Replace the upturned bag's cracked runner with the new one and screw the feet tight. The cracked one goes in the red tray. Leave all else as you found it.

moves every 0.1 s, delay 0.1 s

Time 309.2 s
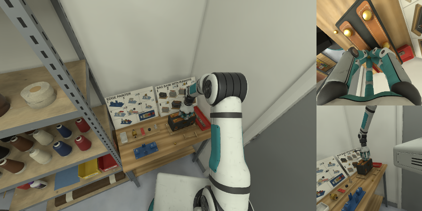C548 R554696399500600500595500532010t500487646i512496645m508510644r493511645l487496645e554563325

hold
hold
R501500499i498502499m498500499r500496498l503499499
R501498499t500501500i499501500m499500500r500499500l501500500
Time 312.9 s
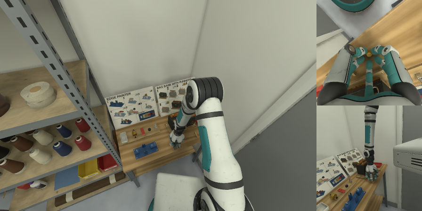C548 R537732362500600500462500593027t500478647i520494646m512517646r487518646l480493647e542572330

R501504498
hold
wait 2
Rt500503500i497501500m498498500r502498500l504501500
Rt500505500i495501500m497497500r503497500l505502500
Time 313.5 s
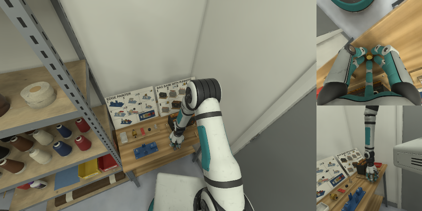C548 R537734362500600500462500593027t500478647i520494646m512517646r487518646l480493647e542574331

Rt500505500m497496500r503496500l505502500
Rt500505500i495501500m497496500r502496500l505502500
Ri496501500r502496500
Rt500503498i496502498m498497498r502497498l505502497
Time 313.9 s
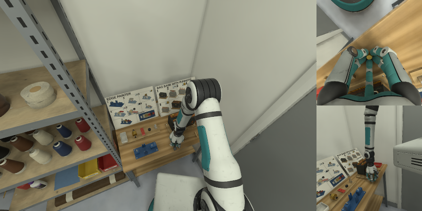C548 R537734362500600500462500593017t500484647i516495647m510514647r490514646l485495647e542574331

R501500500t500505497i493503496m496494496r504494496l508503495
Ri493502495r504495496
Rl507502496
hold
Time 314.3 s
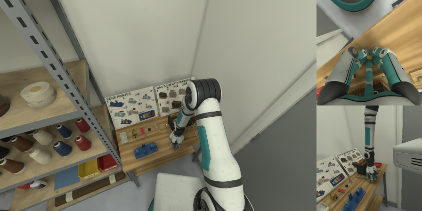C548 R537734362500600500462500593014t500486646i514495646m509512646r491512646l486496646e542574332

R500499499i494502497
Rr503496498
hold
hold
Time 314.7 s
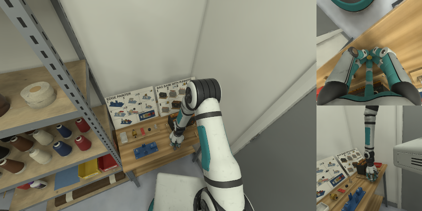C548 R537734362500600500462500593014t500486646i514495646m509512646r491512645l486496646e542574332

R501494499
R501486499
R501476499
R501466499
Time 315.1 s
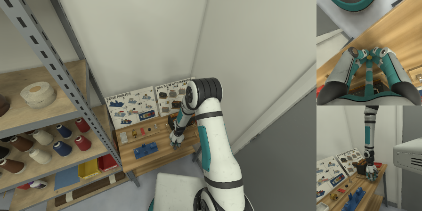C548 R537731362500600500462500593014t500486646i514495646m509512646r491512646l486496646e542572330

R501456499
R501450498
R501449499500499500500
R501450500499496500500
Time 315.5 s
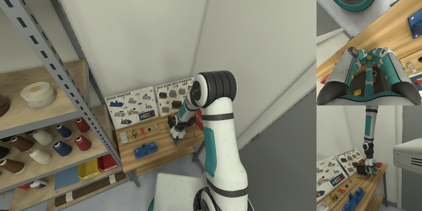C548 R537714362500600501462499593014t500486646i514495646m509512646r491512646l486496646e544558320

R503452503499481500500
R506456506500466500500
R513467514500458500500
R519477522500455500500
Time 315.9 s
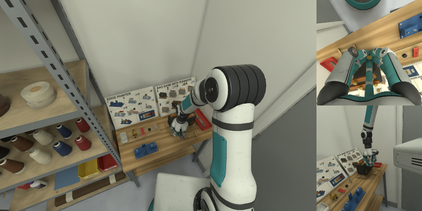C548 R538693364500600500438499579014t500486646i514495646m509512646r491512646l487496646e547546306

R523487527500455499500
R524494529500455499500
R525498530500454500500
R525499530500454500500
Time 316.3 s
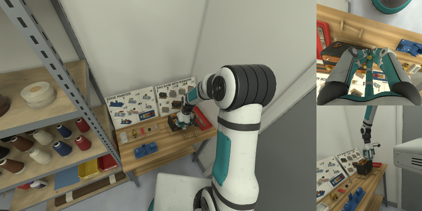C548 R547686375500600500402500522014t500486646i514495646m509512646r491512646l487496646e551547308

R526499530501455500500t500503498m496494496r503496497l506501497
R525499530501455500500
R525499530500454500500
R526500531501453499500
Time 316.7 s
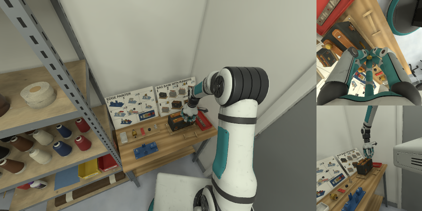C548 R557686389499600500411499455013t500485646i514495646m509512646r491512645l487495646e556553315

R527501532501453500500
R525505528501464500500
R520511522501480500500
R512514513501491500500
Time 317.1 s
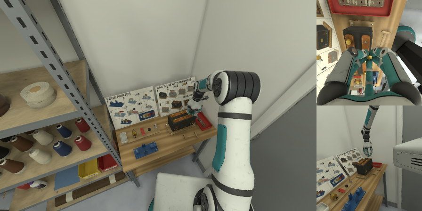C548 R568688403500600500456499410013t500485646i514495646m509512646r491512645l486495646e561562323

R505512504
R501507500
hold
hold
